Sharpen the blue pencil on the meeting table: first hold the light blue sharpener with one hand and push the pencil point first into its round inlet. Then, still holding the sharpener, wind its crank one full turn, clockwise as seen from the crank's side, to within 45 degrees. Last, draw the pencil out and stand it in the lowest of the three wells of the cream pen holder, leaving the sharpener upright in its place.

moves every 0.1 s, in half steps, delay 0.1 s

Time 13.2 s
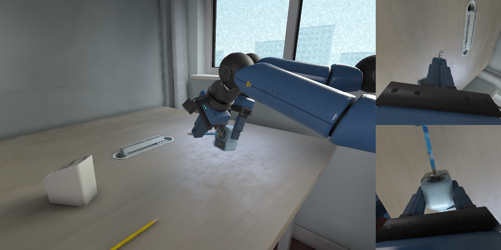C518 R532559418471594485446497584056e623509396 L507551401465579550466440572005e579521313

L522506515
L522506513
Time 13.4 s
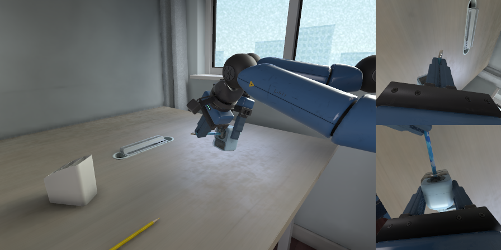C518 R532559417471594485446497584056e623509396 L509552403466579550467440572005e580521313

L521504512
L516502509
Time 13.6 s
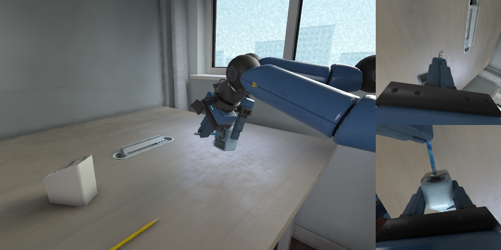C518 R532559417471594485446497584056e623509395 L512552405466579550466440572005e580521313

L513502508
hold
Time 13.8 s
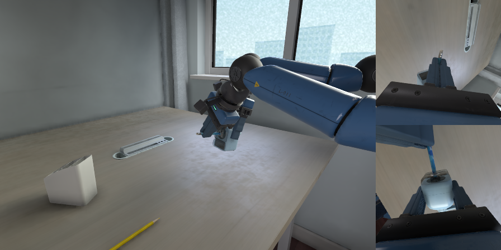C518 R532559418471594485446497584056e623509395 L513552405465579550466440572005e581521313

hold
hold
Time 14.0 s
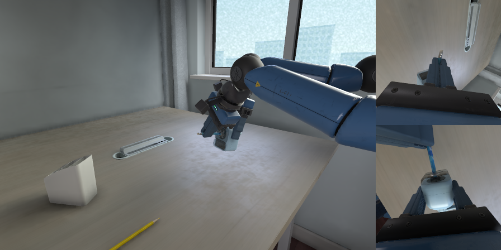C518 R532559418471595485446497584056e623509396 L513552406465579550467440572005e581521313

hold
L503500501501502497523
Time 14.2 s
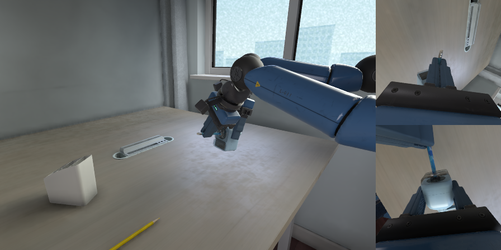C518 R532559418471595485446497584056e623509396 L513552406465579550466440572005e581521313

hold
hold
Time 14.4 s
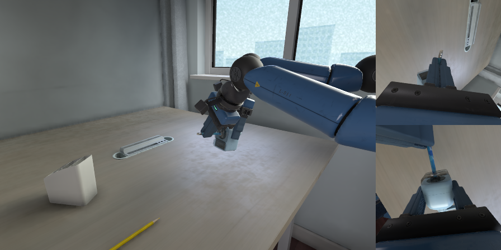C518 R532559418471595485446497584056e623509396 L513553406466579550466440572005e581521313

hold
hold
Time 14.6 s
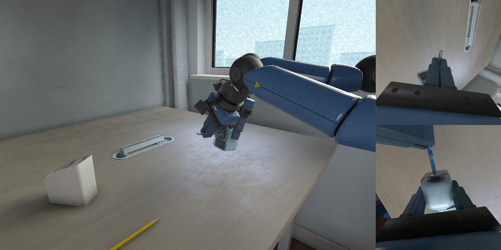C518 R532558417471594485446497584056e623509396 L514553406466579550466440572014e581521313

L502500499500500500500
hold
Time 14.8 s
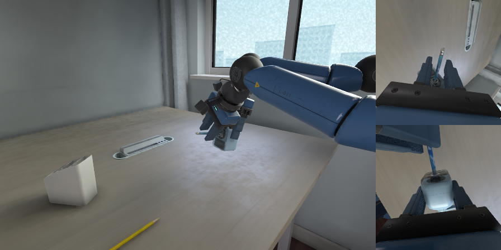C518 R532558417470594485446497584056e623509395 L514553406466579550466440572028e581521313

hold
L502490493
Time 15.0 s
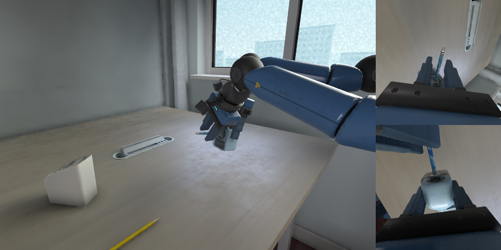C518 R532558417470594485446497584056e623509395 L514553406466579550466440572028e581521313

L507474483
R495492515496512495500 L529468481502502512500
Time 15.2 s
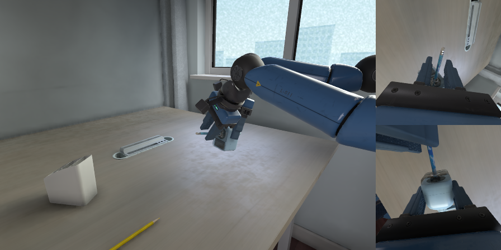C518 R532559417471594485446497584056e623509395 L514551405466579550466440572028e581521313

R484482538490534489500 L564470488506506530500
R457472534485550486500 L586484508510510545500
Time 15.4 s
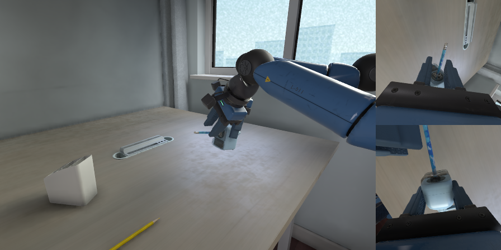C518 R531558420472595484452500588056e622508396 L518548403462576552471437572028e584521310

R422468507482558485500 L587500535511510554500
R409470484484554485500 L561508563511510549500
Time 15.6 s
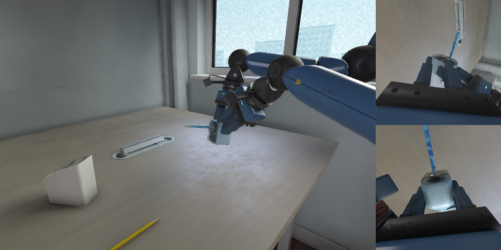C518 R525555423474595483472509596056e616503400 L528547404450566556486430570028e590522302

R422476479488544490500 L516510588510508539500
R447484483490530495500 L487508589506504528500
